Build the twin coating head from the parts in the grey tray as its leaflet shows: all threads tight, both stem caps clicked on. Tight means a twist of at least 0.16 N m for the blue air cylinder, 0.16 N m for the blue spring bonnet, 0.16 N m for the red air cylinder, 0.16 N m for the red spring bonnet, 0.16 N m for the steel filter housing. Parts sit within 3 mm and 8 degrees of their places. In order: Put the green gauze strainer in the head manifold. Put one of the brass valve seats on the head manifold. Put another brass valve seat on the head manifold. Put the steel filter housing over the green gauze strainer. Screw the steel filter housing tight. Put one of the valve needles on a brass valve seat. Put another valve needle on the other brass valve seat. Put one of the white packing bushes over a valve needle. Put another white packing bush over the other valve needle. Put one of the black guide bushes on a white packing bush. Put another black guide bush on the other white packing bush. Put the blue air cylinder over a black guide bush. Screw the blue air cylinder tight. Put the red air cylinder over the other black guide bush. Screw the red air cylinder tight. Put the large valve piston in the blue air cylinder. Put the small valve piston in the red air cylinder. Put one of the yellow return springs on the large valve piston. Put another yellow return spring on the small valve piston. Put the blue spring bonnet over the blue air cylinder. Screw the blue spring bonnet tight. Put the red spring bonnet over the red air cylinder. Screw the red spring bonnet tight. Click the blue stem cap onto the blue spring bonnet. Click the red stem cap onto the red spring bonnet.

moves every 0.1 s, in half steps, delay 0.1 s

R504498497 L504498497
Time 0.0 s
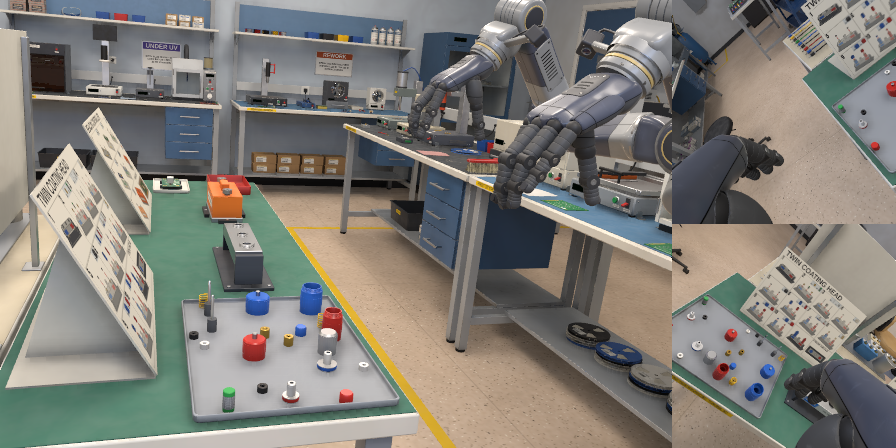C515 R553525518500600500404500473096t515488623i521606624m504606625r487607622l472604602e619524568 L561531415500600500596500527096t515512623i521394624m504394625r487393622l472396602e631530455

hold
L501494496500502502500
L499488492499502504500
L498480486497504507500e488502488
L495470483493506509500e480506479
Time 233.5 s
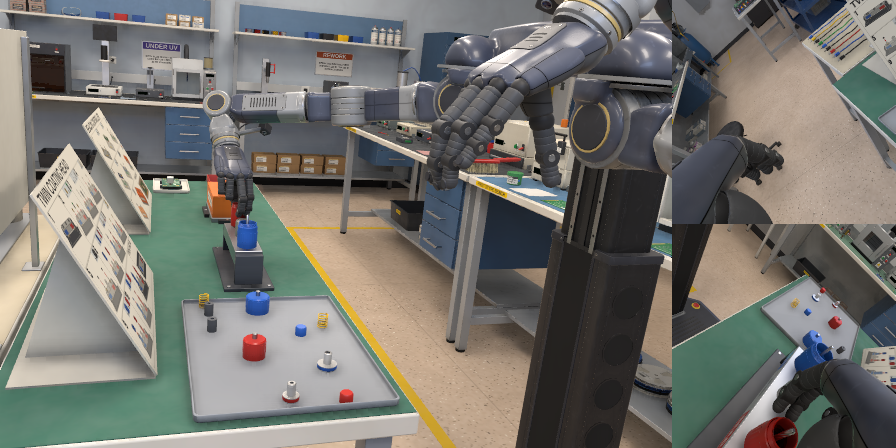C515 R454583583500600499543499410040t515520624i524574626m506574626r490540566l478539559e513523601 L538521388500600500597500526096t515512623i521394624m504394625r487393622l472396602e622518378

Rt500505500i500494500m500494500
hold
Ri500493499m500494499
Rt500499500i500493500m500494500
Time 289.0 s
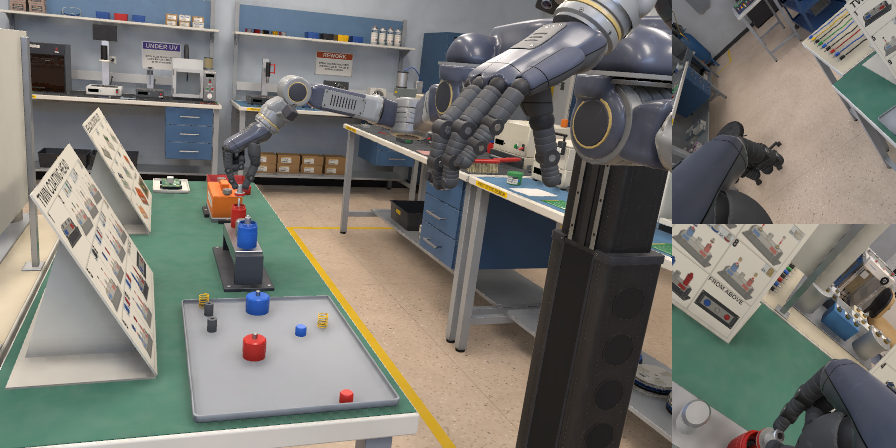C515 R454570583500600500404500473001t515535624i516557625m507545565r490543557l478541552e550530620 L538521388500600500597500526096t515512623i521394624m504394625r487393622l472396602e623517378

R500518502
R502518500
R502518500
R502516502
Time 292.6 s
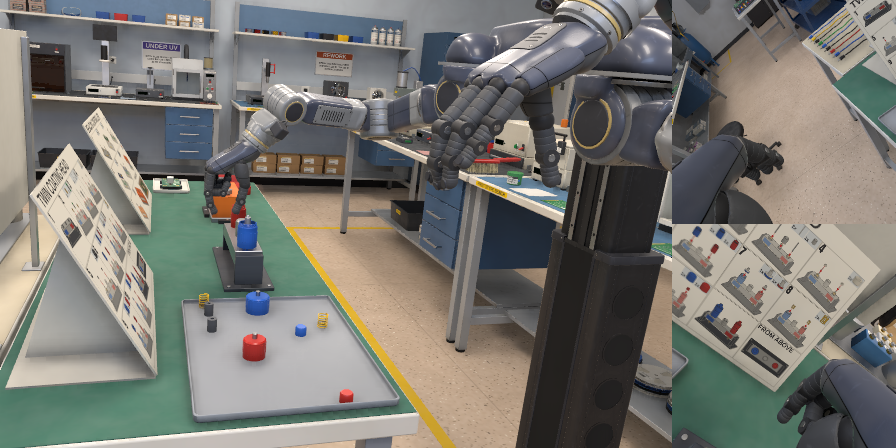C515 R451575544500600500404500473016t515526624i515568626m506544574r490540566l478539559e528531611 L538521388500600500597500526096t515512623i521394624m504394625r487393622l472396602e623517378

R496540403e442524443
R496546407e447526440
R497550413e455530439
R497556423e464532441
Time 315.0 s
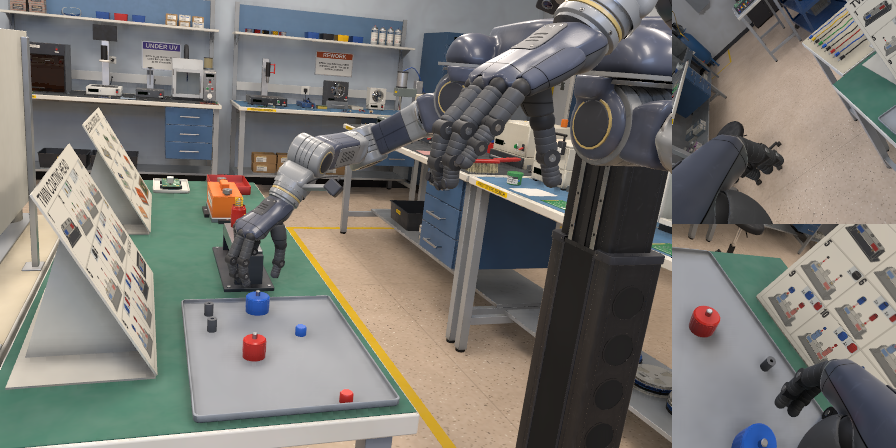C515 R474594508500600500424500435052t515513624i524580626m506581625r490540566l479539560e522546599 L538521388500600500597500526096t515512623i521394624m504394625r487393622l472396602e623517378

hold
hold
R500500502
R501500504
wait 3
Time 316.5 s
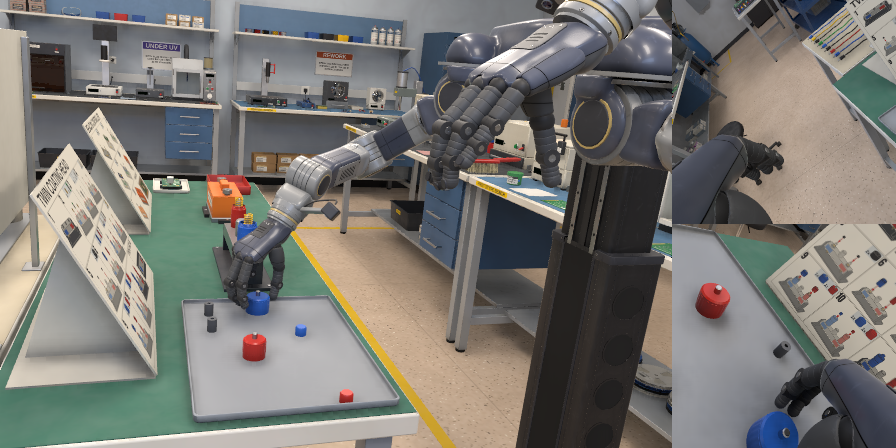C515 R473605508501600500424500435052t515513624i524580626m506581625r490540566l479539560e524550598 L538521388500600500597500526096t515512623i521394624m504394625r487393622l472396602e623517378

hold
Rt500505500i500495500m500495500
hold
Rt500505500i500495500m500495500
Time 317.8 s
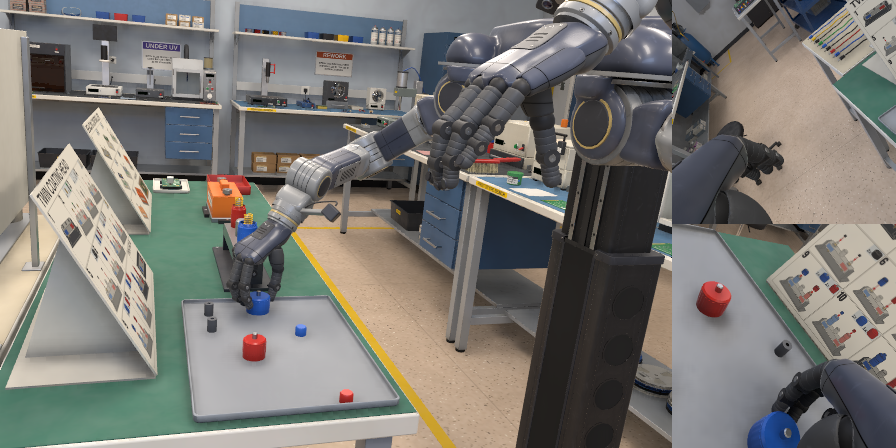C515 R474605508500600500424500435036t515520624i524571626m506571625r490540564l479539557e525550598 L538521388500600500597500526096t515512623i521394624m504394625r487393622l472396602e623517378

Rr500500497
Rr500500497l500500498
Rr500500497l500500498
R500492502
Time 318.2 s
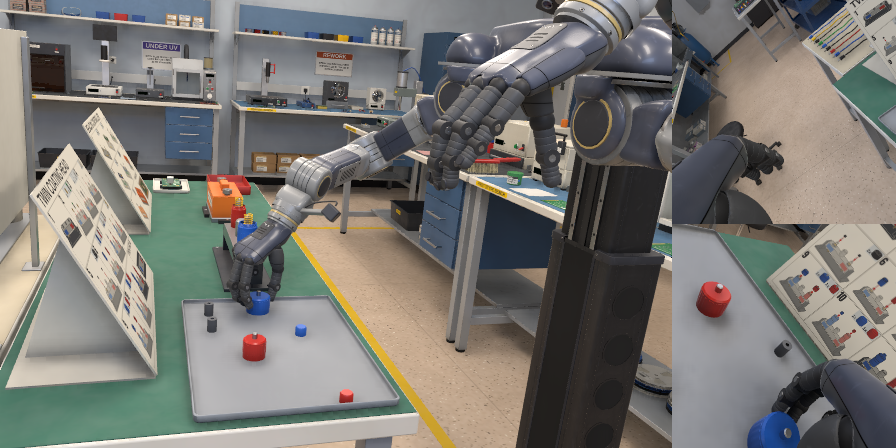C515 R474605508500600500424500435036t515520624i524571626m506571626r490540560l479540554e525550598 L538521388500600500597500526096t515512623i521394624m504394625r487393622l472396602e623517378

R500478502500496502500r500501497l500501498
R501460504500488502500
R499444508500476500500
R497438517500466500500t500512498r499501499l500501499
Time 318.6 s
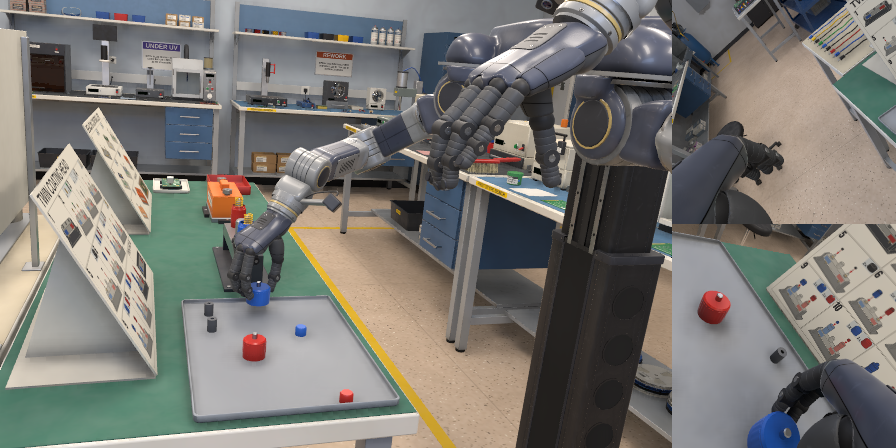C515 R473599509500600500428500430036t515520624i524571626m506571626r490541557l478541552e523547599 L538521388500600500597500526096t515512623i521394624m504394625r487393622l472396602e623517378

R496442523500464500500t501513497i499493498m500495498
R495448527500464498500t501515497i499492498m500494498r500501499
R495452531500464498500t501515497r500502499
R494456534500464500500e502466514
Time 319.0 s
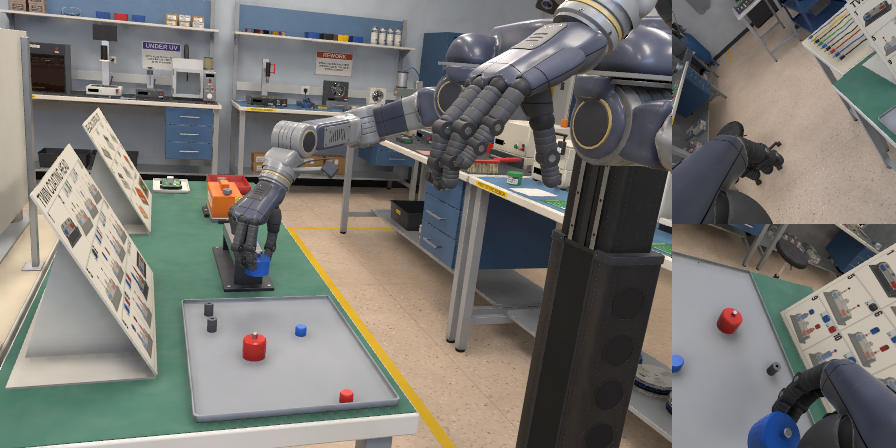C515 R472587514500600501450500414035t515521624i524571625m506571625r490542556l478542551e521535604 L538521388500600500597500526096t515512623i521394624m504394625r487393622l472396602e623517378

R492458534500464500500e502476510
R492462536500462500500e501486506
R494464536498462498500e500494502
R492466538500464498500e496492499
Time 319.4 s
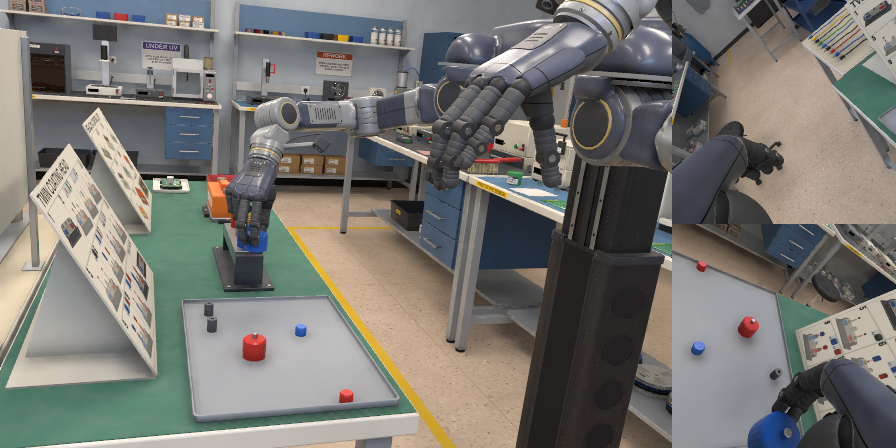C515 R470579521500600500475500403035t515521624i524571625m506571625r490543556l478542551e522529607 L538521388500600500597500526096t515512623i521394624m504394625r487393622l472396602e623517378

R491468540500464500500e491490495
R491470542500462500500e489492494
R491472544500462500500e486490492
R490472546500464500500e485484493
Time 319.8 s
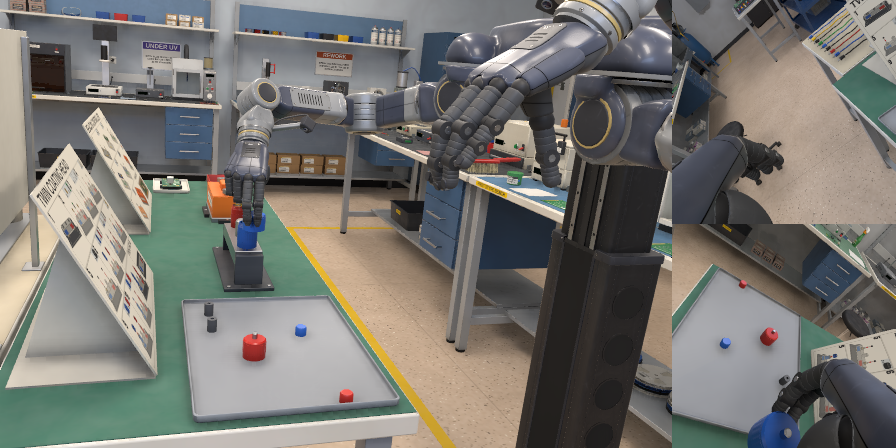C515 R468572530500600500503500400035t515521624i524571625m506571625r490543556l478542551e521528607 L538521388500600500597500526096t515512623i521394624m504394625r487393622l472396602e623517378

R488474549500464500500e485480493
R489480553500464500500
R486486559500464500500
R489496553502470500500
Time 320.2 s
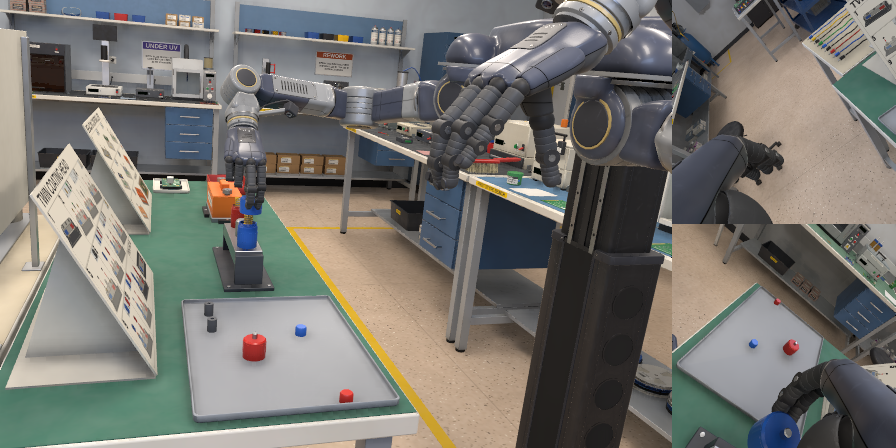C515 R465567541500600499530499405035t515521624i524571625m506571625r490543556l478542551e518524605 L538521388500600500597500526096t515512623i521394624m504394625r487393622l472396602e623517378

R493506540502478500500
R496510523502488500500
hold
R502500502
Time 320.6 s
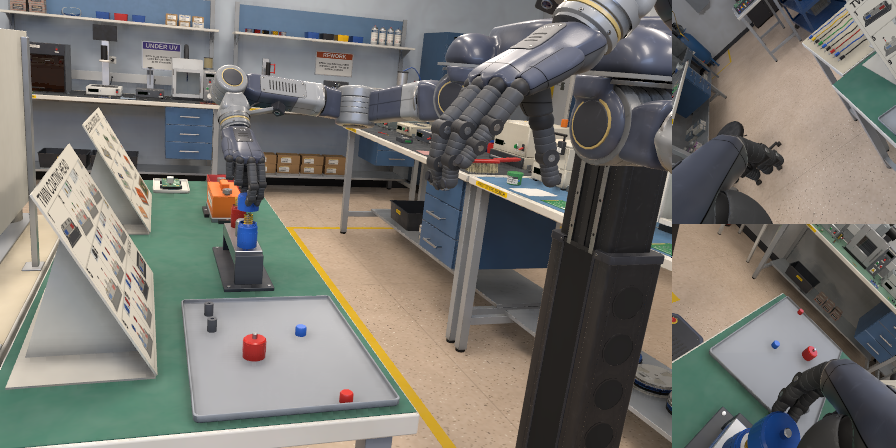C515 R463568548500600500543500410035t515521624i524571625m506571625r490543556l478542551e516524603 L538521388500600500597500526096t515512623i521394624m504394625r487393622l472396602e623517378

hold
hold
R502508502
R502518500
R502526500e500508498
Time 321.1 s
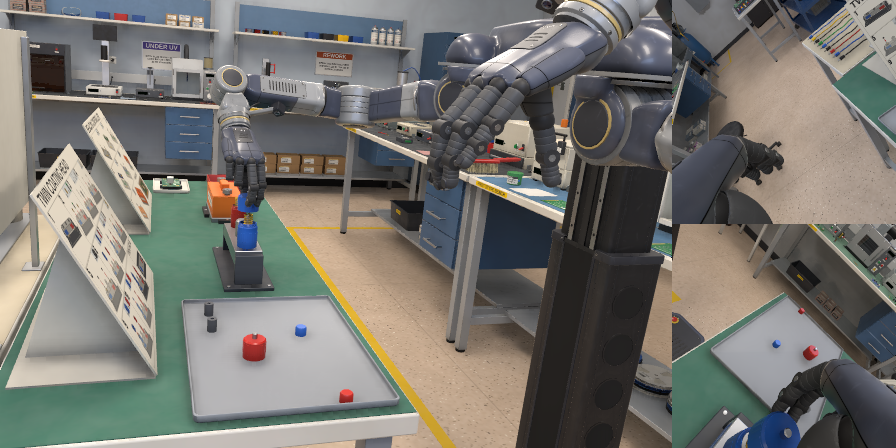C515 R463569548500600500543500410035t515521624i524571625m506571625r490543556l478542551e516524603 L538521388500600500597500526096t515512623i521394624m504394625r487393622l472396602e623517378

R502526500e500506498
R502522502
R502514502
R502508502
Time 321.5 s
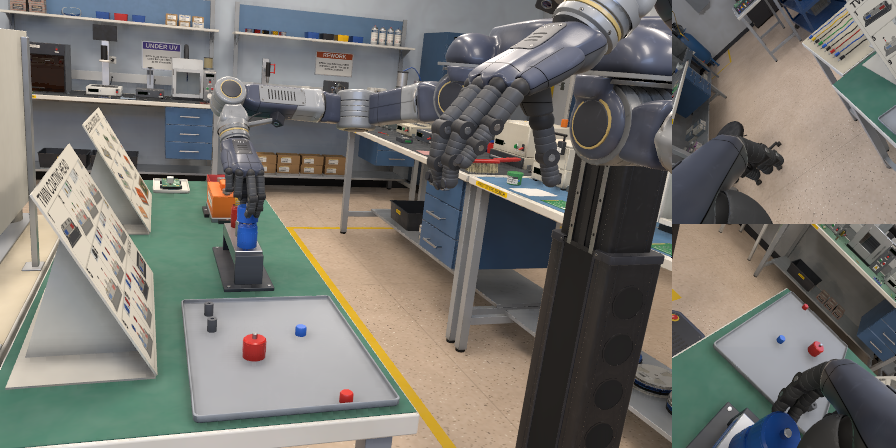C515 R463574548500600500543500410035t515521624i524571625m506571625r490543556l478542551e516526603 L538521388500600500597500526096t515512623i521394624m504394625r487393622l472396602e623517378

hold
hold
R502500502500520502500
R502500502500546502500
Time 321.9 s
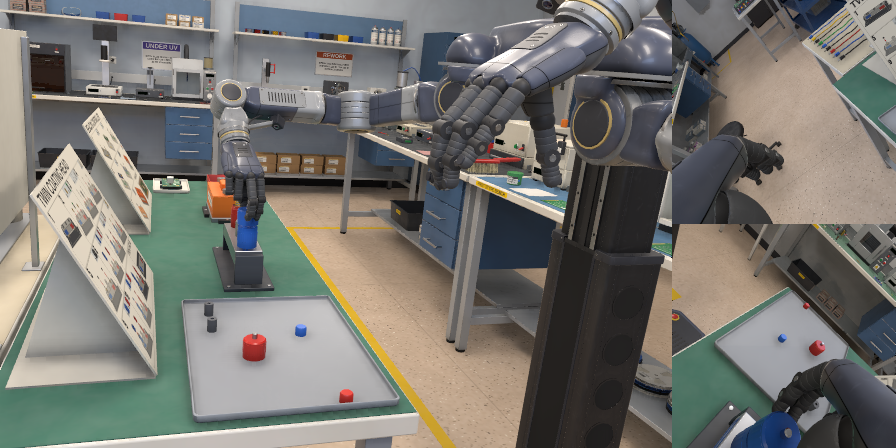C515 R463575548500600500543500410035t515521624i524571625m506571625r490543556l478542551e516527603 L538521388500600500597500526096t515512623i521394624m504394625r487393622l472396602e623517378

R502500502500574500500e558512541
R502500502500594500500
R502500502498602500500e577502546
R502500502498600500500t503515497m500493497
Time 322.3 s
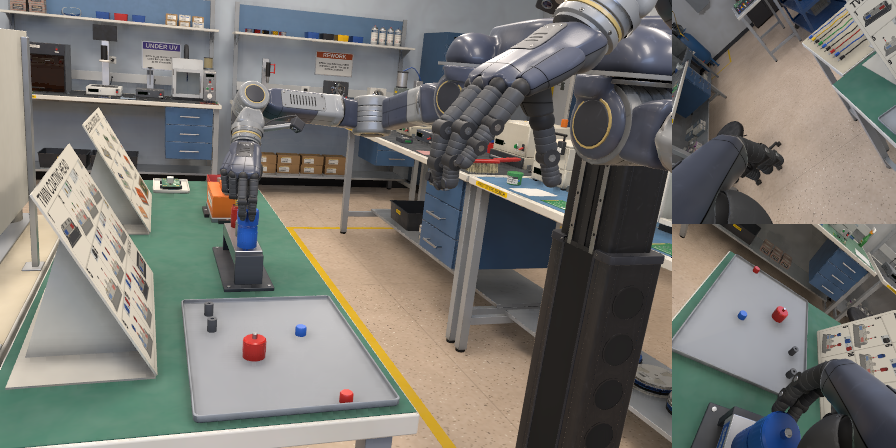C515 R463575548500600501493501400035t514521624i524571625m506571625r490543556l478542551e528529611 L538521388500600500597500526096t515512623i521394624m504394625r487393622l472396602e623517378

R502500502500592500500
R502500502500586502500
R502500502500582502500
R504502501500578500500e500492500
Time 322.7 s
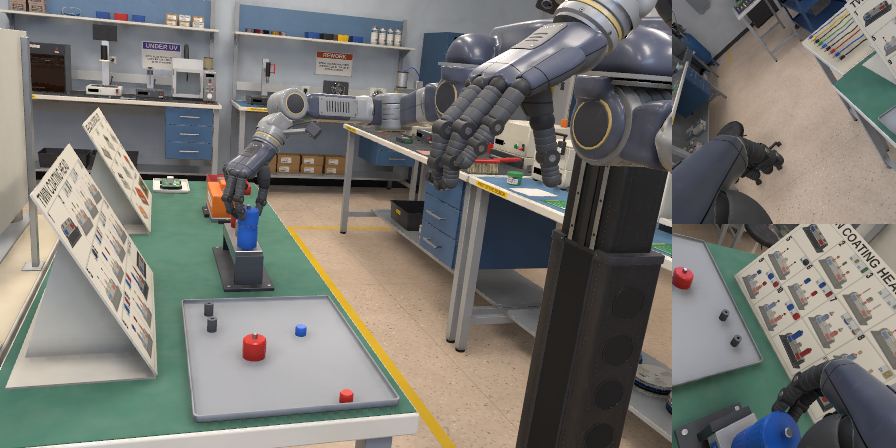C515 R463575548500600500430500428035t515521624i524571625m506571625r490543556l478542551e540526618 L538521388500600500597500526096t515512623i521394624m504394625r487393622l472396602e623517378

R502502502502578500500
R502500502502582500500
R502500502500590500500
R502500500500596500500e428520458
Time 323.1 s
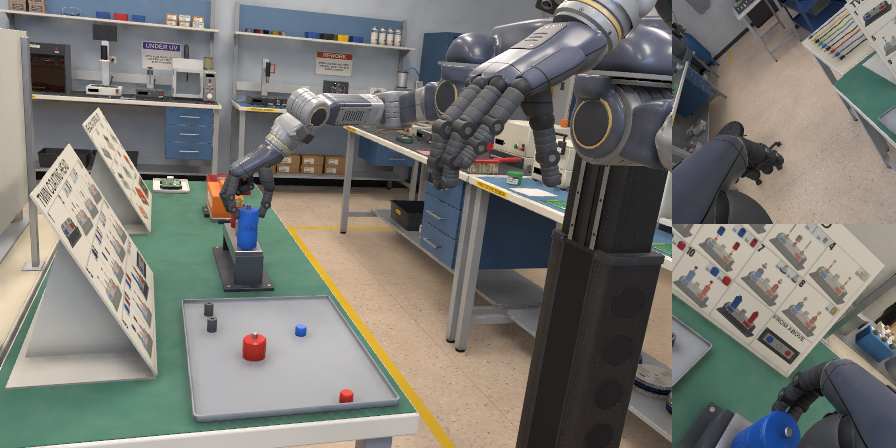C515 R463576548500600500402500480035t515521624i524571625m506571625r490543556l478542551e537526617 L538521388500600500597500526096t515512623i521394624m504394625r487393622l472396602e623517378

R502500502502602500500
R502500502502604500500e407520429
R502500500502606498500e407512421
R502502500504606497500e412480424
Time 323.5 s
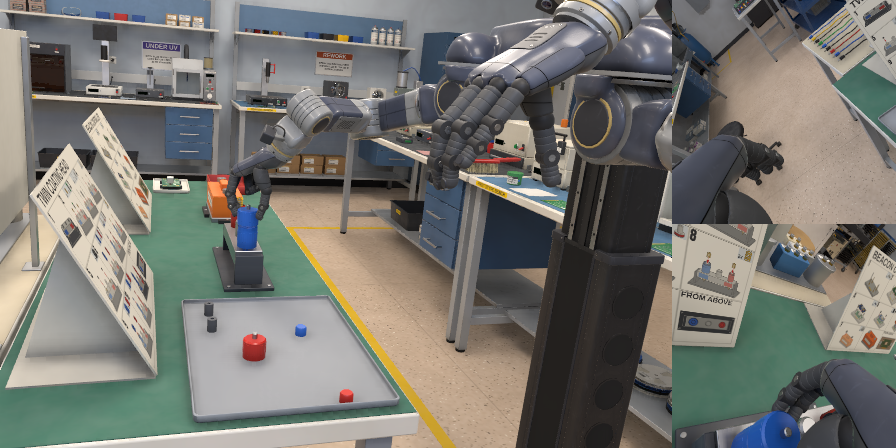C515 R463576548499600499414500551035t515521624i524571625m506571625r490543556l478542551e521531606 L538521388500600500597500526096t515512623i521394624m504394625r487393622l472396602e623517378

R502502502504606497500e418446425
R502500502502606498500e431430431
R502500502502606498500e444422435
R502500502502596498500e458428442
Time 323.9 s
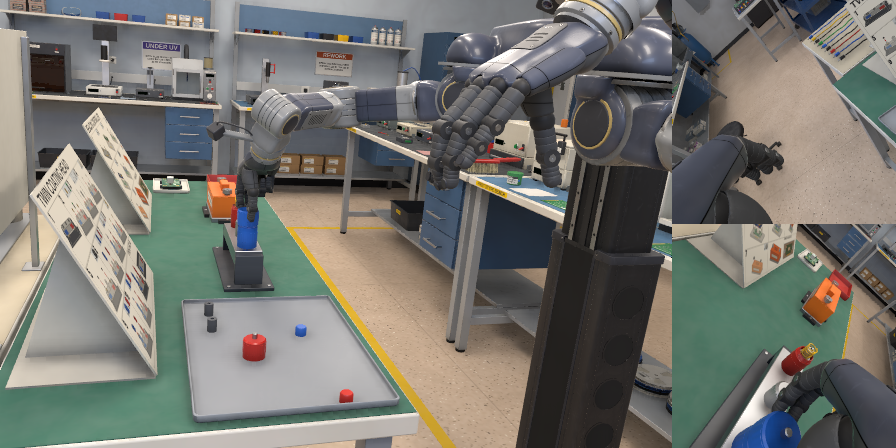C515 R463576548499600499476501597035t515521624i524571625m506571625r490543556l478542551e505522591 L538521388500600500597500526096t515512623i521394624m504394625r487393622l472396602e623517378

R502500500502574498500e475452460
R502500500500550498500t501508499i499495499m500496499e485474474
R502500502500526498500t500501500i500499500m500499500e493482485
Rt500499500i500501500m500501500
